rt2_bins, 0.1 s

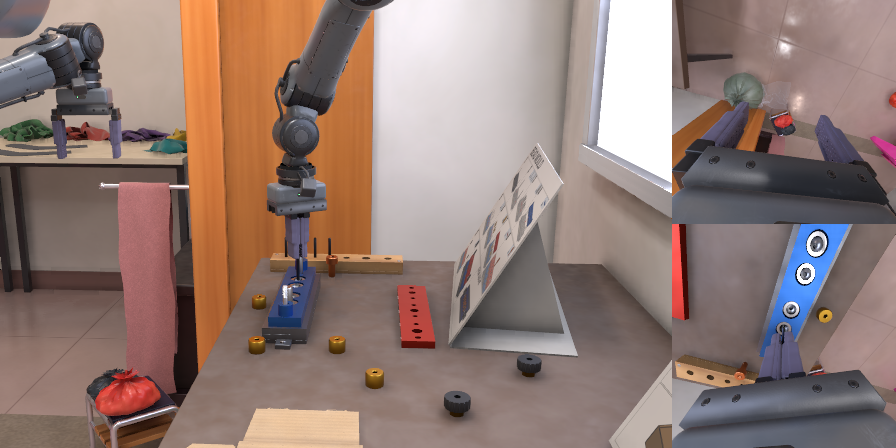R 278 -479 95, 0 0 -100, -40 92 0, 5. L 457 -76 249, 0 0 -100, 0 100 0, 94. Base. Camera -973 -480 466, 97 -5 -25, -5 -100 0

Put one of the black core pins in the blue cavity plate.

0 128 128 126 128 128 128 255 128 128 128 128 128 128 0 128 128 128
